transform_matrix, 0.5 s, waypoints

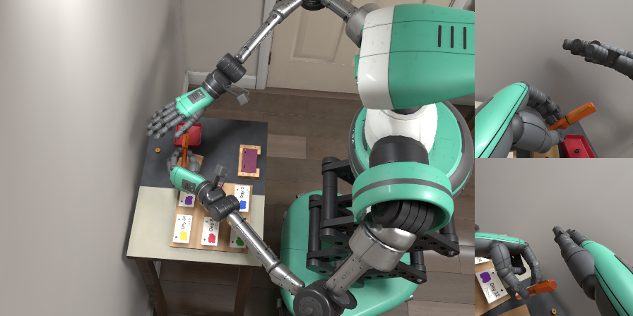R 567 -54 855, 19 33 -93, 76 55 35, 30, tips 56 103 74, 27 143 97, 4 153 102, -17 145 98, -40 123 85. L 569 -26 799, 17 -92 -35, -98 -14 -11, 10, tips 16 -32 125, 25 -58 126, 6 -57 126, -10 -43 57, -21 -39 53. Base. Camera 381 687 1988, 3 -52 -85, -99 -11 4
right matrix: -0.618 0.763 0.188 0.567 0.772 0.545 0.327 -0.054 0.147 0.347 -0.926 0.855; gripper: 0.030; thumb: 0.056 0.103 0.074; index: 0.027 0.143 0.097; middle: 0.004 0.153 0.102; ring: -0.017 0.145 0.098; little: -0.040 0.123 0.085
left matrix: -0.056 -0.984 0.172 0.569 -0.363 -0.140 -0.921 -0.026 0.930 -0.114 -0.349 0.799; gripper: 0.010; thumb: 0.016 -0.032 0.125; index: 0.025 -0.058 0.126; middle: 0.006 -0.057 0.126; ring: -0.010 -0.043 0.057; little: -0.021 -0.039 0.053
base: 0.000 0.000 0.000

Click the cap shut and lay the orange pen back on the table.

right matrix: -0.807 0.533 0.255 0.581 0.590 0.708 0.387 -0.053 0.026 0.463 -0.886 0.838; thumb: 0.056 0.103 0.075; middle: 0.004 0.152 0.103
left matrix: 0.023 -0.985 0.169 0.577 -0.182 -0.170 -0.969 -0.041 0.983 -0.009 -0.183 0.795; gripper: 0.000; thumb: 0.018 -0.054 0.118; index: 0.022 -0.047 0.122; middle: 0.005 -0.046 0.120; ring: -0.010 -0.042 0.057; little: -0.021 -0.040 0.053
